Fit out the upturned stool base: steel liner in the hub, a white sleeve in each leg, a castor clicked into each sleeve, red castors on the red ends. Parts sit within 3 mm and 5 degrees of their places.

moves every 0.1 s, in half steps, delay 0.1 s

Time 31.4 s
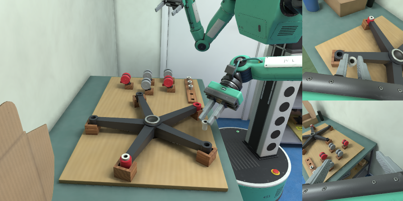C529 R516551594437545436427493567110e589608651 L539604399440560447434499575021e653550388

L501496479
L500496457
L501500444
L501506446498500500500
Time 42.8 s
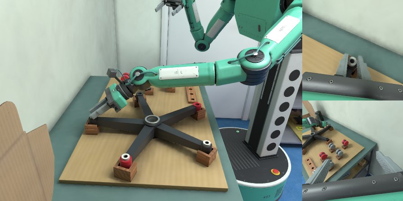C529 R516551594437545436427493567110e589608651 L445614424419554476471500596022e581569428

hold
hold
L504508501
L504504501501500498512
hold
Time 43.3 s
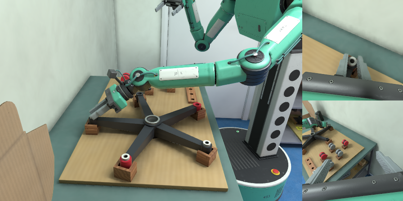C529 R516551594437545436427493567110e589608651 L445614424419554476471500596022e581569428

hold
L504504499500500498500
L504500499
L504482501
L510460506501502498503
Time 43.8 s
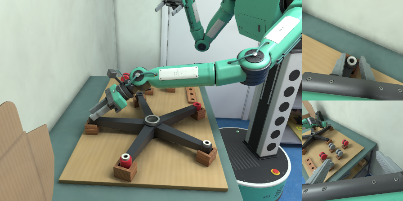C529 R516551594437545436427493568110e589608651 L445614424420554476472501596034e581569427

L532448529500506500500
L557456554500512500500
L575476568500518498500
L580492575501520498500
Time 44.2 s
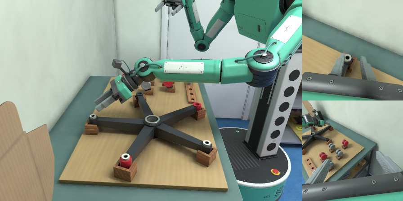C529 R516551594437545436426493567110e589608651 L451606430419555479476501597037e586568420

L583502578501520498500e551518467
L584502580501520498500
L584500580500520498500
L583500578500520498500
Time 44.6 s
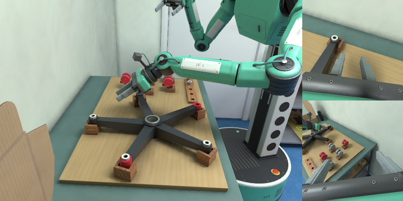C529 R516551594437545436426493567110e588608651 L468606446418556491490501599037e598570412

L583500578501520498500
L581500579501518498500
L584500580500518498500
L584500580500520498500
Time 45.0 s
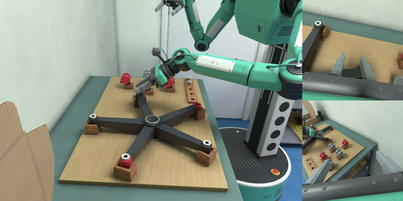C529 R516551594437545436426493567110e588608651 L485606462418557502503501600037e606571407

L583500576501520498500
L583500578501520498500
L583502578500520498500e520514499
L583500578500520498500e519516501
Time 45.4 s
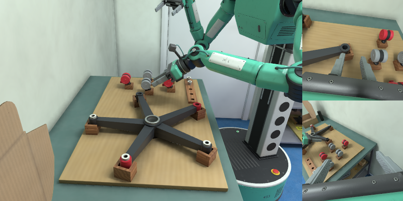C529 R516551594437545436426493567110e588608651 L503606479420558514517501598037e612572405

L583500578501520498500
L583498578501520498500
L585500578500520498500
L585500578500520498500
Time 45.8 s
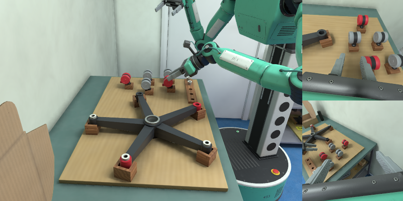C529 R516551594437545436427493567110e588608651 L520606495424560525531501595037e616575405

L583502576501518498500
L583504576501518498500
L579522571500516498500
L569538563500512498500
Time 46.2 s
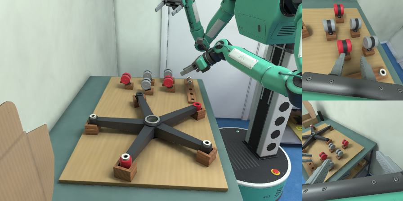C529 R516551594437545436427493567110e588608651 L538607511429561535544500590037e616580408

L550544543500508500500
L531540527
L513524511
L505508503
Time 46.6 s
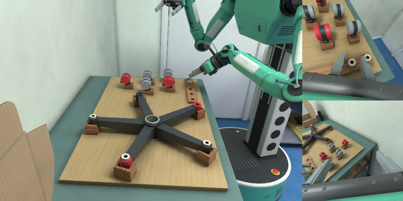C529 R516551594437545436427493567110e588608651 L549615521431561539550500587037e619588413

hold
hold
hold
L496512501
L491526504
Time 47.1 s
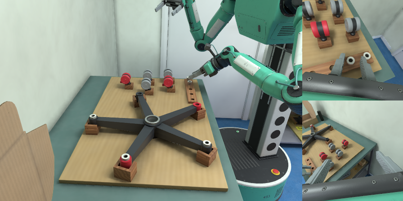C529 R516551594437545436427493568110e588608651 L549617522431561539550500587037e620588413

L487532507e501514512
L489528505e501514512
L495516503e500508506
Le499502502
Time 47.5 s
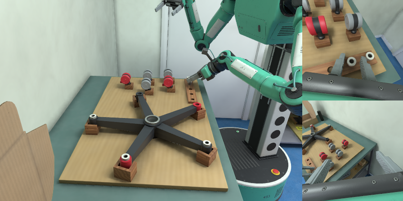C529 R516551594437545436427493568110e588608651 L546623523431561539550500587037e620591415

L502500500
L502500500500500500464
hold
hold
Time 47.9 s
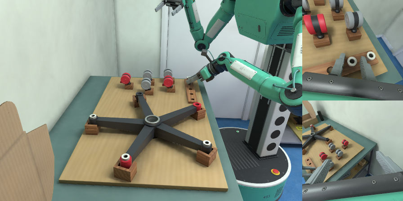C529 R516551594437545436427493567110e588608651 L546624523431561539550500587037e620591416

hold
hold
hold
L501478498
L502458491
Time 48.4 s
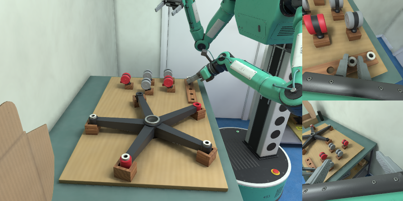C529 R516551594437545436427493568110e588608651 L546623523431561539550500587021e620591416

L505452464500498500500
L510460434500496500500
L513468412500494500500
L513476402500494500500
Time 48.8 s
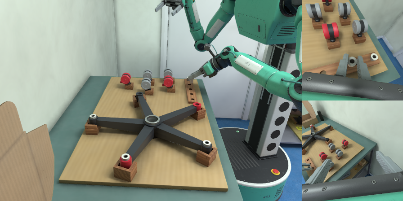C529 R516551594437545436426493567110e588608651 L547614513430561538548500588021e622584409

L512480400500494500500
L514480400500494500500
L514480400500494500500
L512480400500494500500
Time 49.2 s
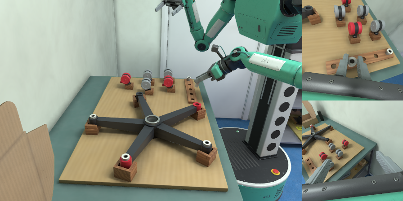C529 R516551594437545436426493567110e588608651 L549611494429561535544500590021e635568395

L514480400500492500500
L515480402500492500500
L513480404500494500500
L512482408500494500500
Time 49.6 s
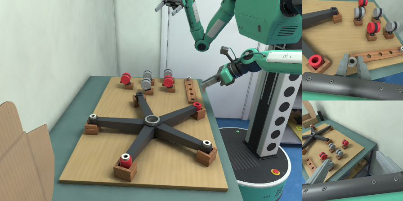C529 R516551594437545436426493567110e588608651 L552606470427561531539500592021e651549388

L511486427
L508490449500496500500
L504494474
hold
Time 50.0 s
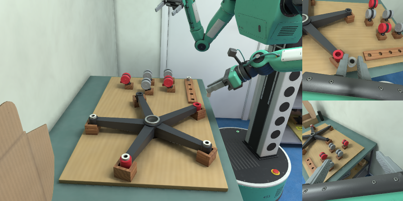C529 R516551594437545436427493567110e588608651 L554604456427561529536499593021e661536386

L500498502498500500500
hold
hold
L482498492
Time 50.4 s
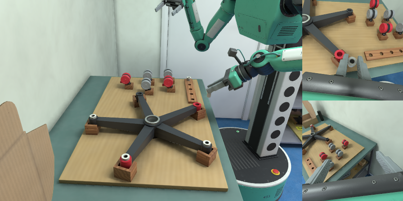C529 R516551594437545436427493567110e588608651 L554603456427561529536500593021e662536386

L458500481
L449504476
L451508477500500502500
L467514483
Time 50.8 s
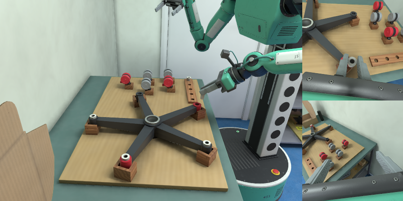C529 R516551594437545436427493568110e588608651 L545604452427561529537500593021e658538386

L486520493
L498524499
L502526501
L502526501
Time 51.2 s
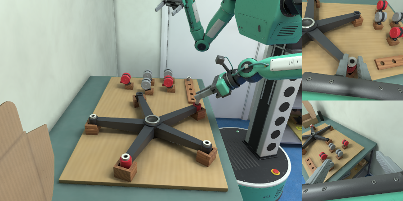C529 R516551594437545436427493567110e588608651 L542609450426561529536500593021e655542386

L502526501
L502530501
L502534501
L502526501
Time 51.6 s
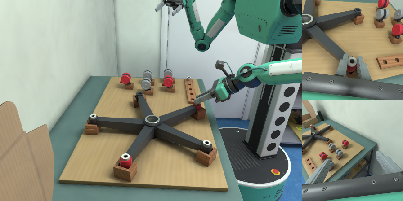C529 R516551594437545436427493567110e588608651 L542613450425560529537500593022e654544386

hold
hold
L502506501
L502504501500500498512
hold
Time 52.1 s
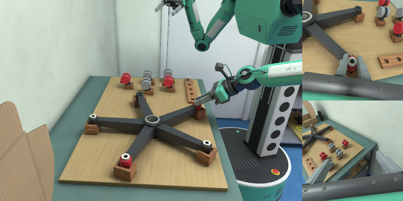C529 R516551594437545436427493568110e588608651 L542615450425560529536500593023e654545387

L502502501
hold
L502492501
L503476503
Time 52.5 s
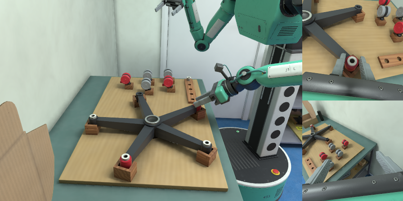C529 R516551594437545436427493568110e588608651 L542615450426561529536500593034e654545387

L503460512500502500504
L505458544500504500500
L509468578500508500500
L510488598500508502500
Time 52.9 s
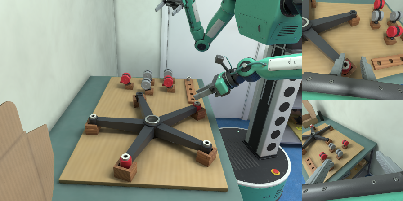C529 R516551594437545436427493568110e588608651 L543608456427561531538500592037e654544386

L512504606500510502500
L513512610502510501500
L512514608502510501500
L512514608500510502500
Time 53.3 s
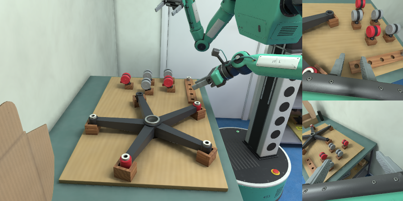C529 R516551594437545436427493568110e588608651 L545609479428560536545500589037e645555389

L510512609500510502500
L511512611500510502500
L513512610500510502500
L514514608500510502500e451580562
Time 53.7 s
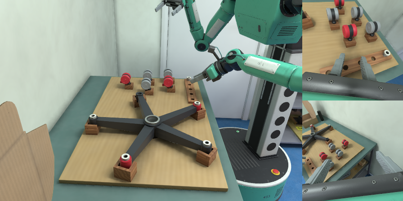C529 R516551594437545436427493568110e588608651 L547612502430559541551500586037e633571397

L514514608500510500500
L512512606500508502500
L510510598502508501500
L509510578502508500500
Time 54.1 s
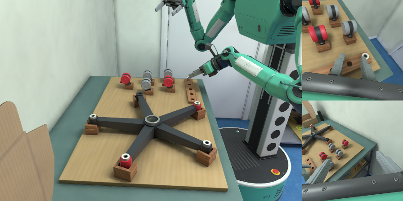C529 R516551594437545436427493568110e588608651 L549615524433558546556500583037e623587411

L508506556500506500500
L505502530
L504500509
hold
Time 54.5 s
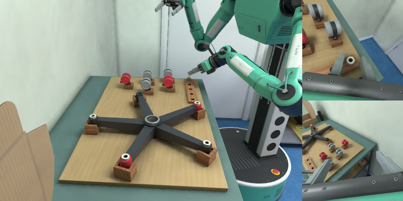C529 R516551594437545436427493568110e588608651 L550617535434558548559500581037e617594421

hold
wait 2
L495512503
L489526507500500502500
L485532508
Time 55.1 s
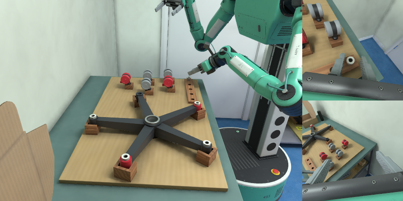C529 R516551594437545436427493568110e588608651 L550618535434558548559500581037e617595421

L487528505
L493518504
hold
hold
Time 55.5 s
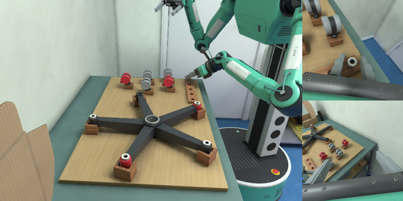C529 R516551594437545436427493568110e588608651 L547623536434557549559500581037e617596423

L502498500500500500463
L501498498
hold
hold
hold
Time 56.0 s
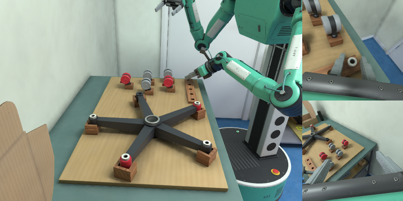C529 R516551594437545436427493568110e588608651 L547624536434557549559500581037e617596423

hold
hold
hold
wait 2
L502478500
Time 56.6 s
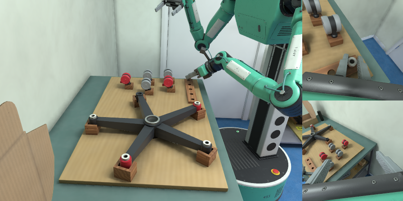C529 R516551594437545436427493568110e588608651 L547624536434557549559500581022e617596423

L502454500
L494426491500496500500e476482496
L480414478500492500500e471478493
L461426458500482500500e472474488
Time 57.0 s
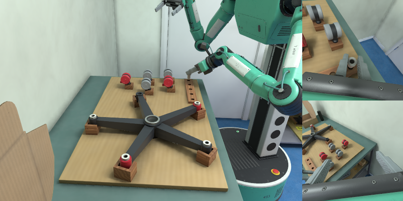C529 R516551594437545436427493567110e589608651 L546615535433557548558500581022e614594422

L439446439500474500500e480476486
L428462425500470502500
L425474422500468502500
L424478420500466500500
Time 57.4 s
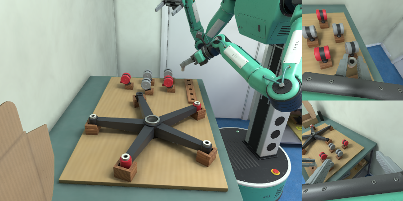C529 R516551594437545436427493568110e589608651 L535603524427557537544500590022e610589419

L424478420500466500500
L424480420498466500500
L426480419499466502500
L427480421500466502500
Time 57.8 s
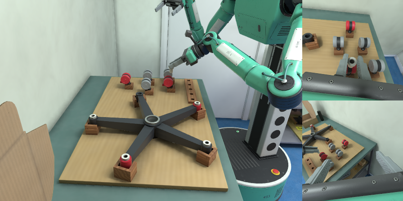C529 R516551594437545436427493568110e589608651 L518598507420557518521500598022e607585418

L426484419500468500500e480496509
L432504424500472500500e486500510
L440526432498478500500
L457534453499486502500
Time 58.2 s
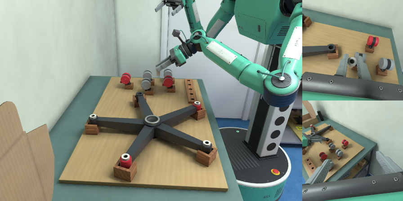C529 R516551594437545436427493568110e588608651 L504596492418557501501500600022e603584419

L477534473
L493522489
hold
hold
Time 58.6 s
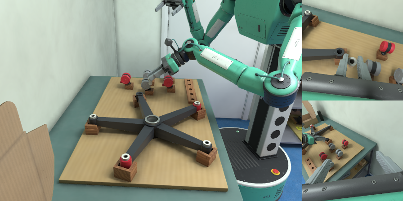C529 R516551594437545436427493568110e589608651 L496603483418557494492500600022e604585419

L502498500
L500498498
L486498487
L472498472
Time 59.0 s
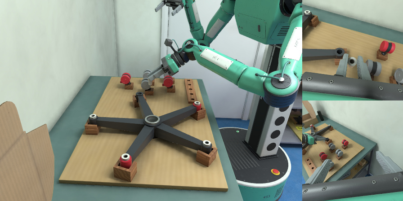C529 R516551594437545436427493568110e589608651 L495603483418557494493500600022e604585419

L458500457500500498500
L453502452
L464506462
L480512476
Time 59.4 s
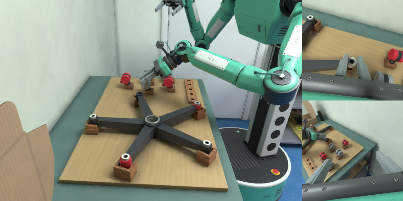C529 R516551594437545436427493568110e589608651 L486604474418557494492500600022e602582418

L491518488
L499522496
L502522501
L502522500
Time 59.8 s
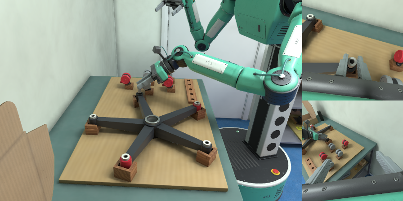C529 R516551594437545436427493568110e589608651 L484608472418557494493500600022e602582418

L502524500
L504526499
L502530500
L502530500501500498500
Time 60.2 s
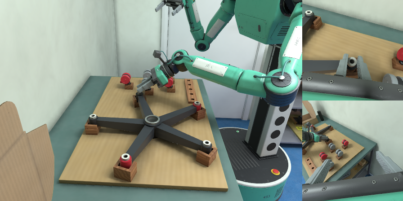C529 R516551594437545436427493568110e589608651 L484612472418557494493500600022e603584419

hold
L504512499
hold
hold
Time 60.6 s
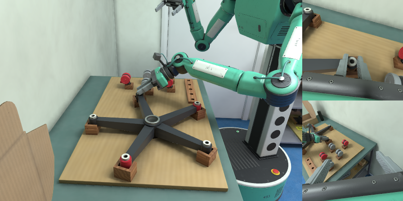C529 R516551594437545436427493568110e589608651 L484614472418556494493500600022e603584419

L502508500
L502504500501500496511
hold
hold
hold
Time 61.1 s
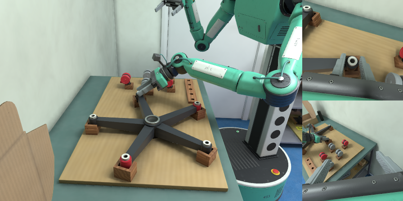C529 R516551594437545436427493567110e588608651 L484615472419558494493500600033e603584419

L504492501500500500527
L507480504
L516466513
L537464532500504502500e508504498
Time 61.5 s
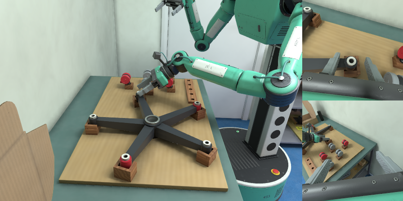C529 R516551594437545436427493568110e589608651 L485613473419558494493500600060e603584419

L558470552500506502500
L571478563500508500500
L573478569500508500500
L573480569500508500500
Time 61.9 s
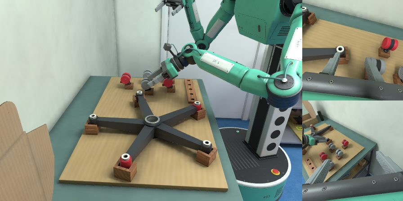C529 R516551594437545436426493567110e588608651 L497607484418557498497500600060e606585418

L573482569500508500500
L575484568500508500500
L575488568500508502500
L569508563500506502500
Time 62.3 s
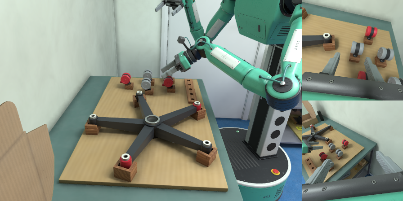C529 R516551594437545436427493567110e588608651 L512603498418557503503500600060e607588420

L561528555500504500500e517538529
L543536539
L526534520500502500500
L513520509
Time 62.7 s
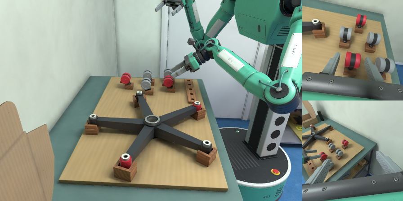C529 R516551594437545436427493567110e588608651 L523609508418557505505500600060e611595425

hold
hold
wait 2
L491514498
L483528498
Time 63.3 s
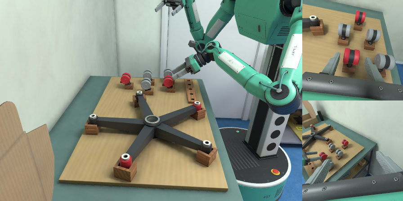C529 R516551594437545436427493568110e588608651 L524611509418557505506500600060e612596425

L479534499
L483528498
L492516500
L498504500
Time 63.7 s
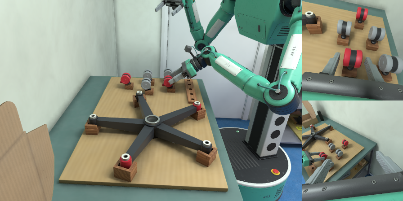C529 R516551594437545436427493568110e588608651 L520617509418557505506500600060e612597427

hold
L502498500498498500470
hold
L502500500500500502500
